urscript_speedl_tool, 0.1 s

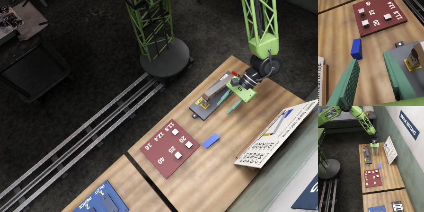R 165 808 359, -63 61 -47, -60 0 80, 44. Base. Camera 931, -13 89 43, 99 14 0

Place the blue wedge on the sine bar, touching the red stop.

speedl(in_tool([0.039, -0.119, 0.193, -0.10, -0.30, 0.08]), a=5)
rq_move(148)
set_base([0.000, 0.000, 0.00])
